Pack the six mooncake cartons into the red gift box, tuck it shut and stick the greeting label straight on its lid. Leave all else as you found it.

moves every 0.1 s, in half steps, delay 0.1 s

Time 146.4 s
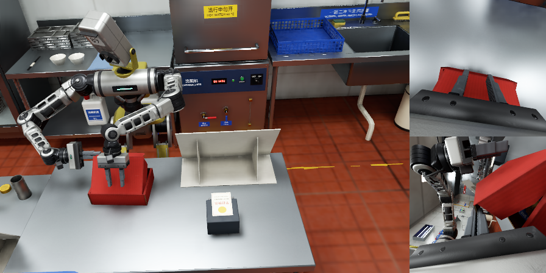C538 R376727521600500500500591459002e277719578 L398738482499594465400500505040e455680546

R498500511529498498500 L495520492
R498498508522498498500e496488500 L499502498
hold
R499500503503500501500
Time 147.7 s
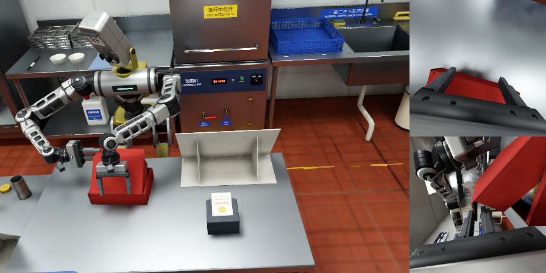C538 R376726523600500501500598479016e276717578 L396744479500594466400500499100e451684545

L499508503
L500520507
L499528510
L500530512
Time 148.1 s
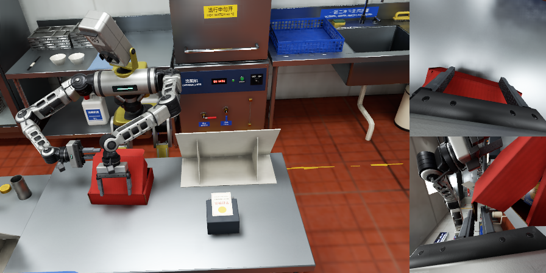C538 R376726523600500501500598479016e276717578 L396747480500594466400499499100e451685545

R487500501 L502530511
R462500500 L500534512502500499500
R450500499493500504500 L500540514
R455498496483502511500
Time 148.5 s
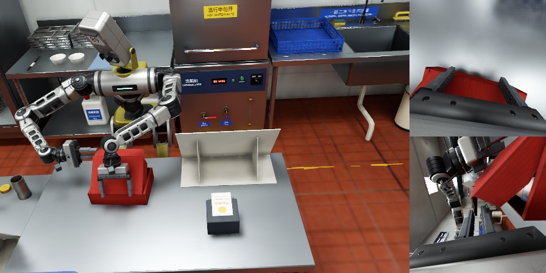C538 R370726523600500500500598478016e274716580 L396749481501593463400502500100e452686545

R466492498476500515500
R474488500472498516500
R481488503470498517500 L500538512
R484488505470496519500
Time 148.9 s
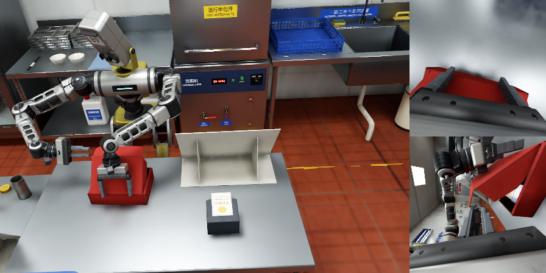C538 R363724523599511499490591460016e271711584 L396749481502593463400503501100e451686545

R490486506472492520500
R495484508472490520500
R499486510471490518500
R502486511473488517500
